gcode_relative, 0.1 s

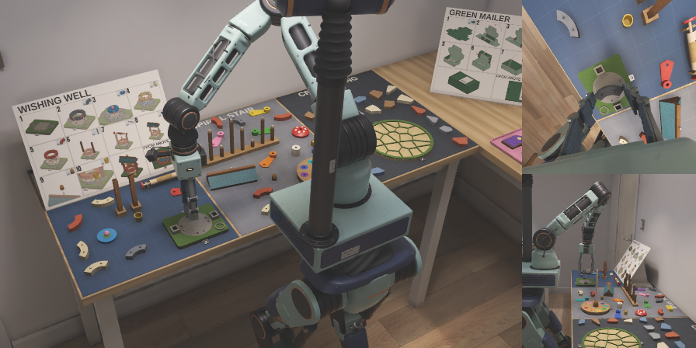R 262 312 886, 0 0 -100, 99 -17 0, 63. Base. Camera -903 734 1957, 69 -38 -62, -48 -88 0

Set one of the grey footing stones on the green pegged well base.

G91 G1 X0.3 Y5.2 Z-5.9 A0.0 B-0.4 C2.8 S53.4
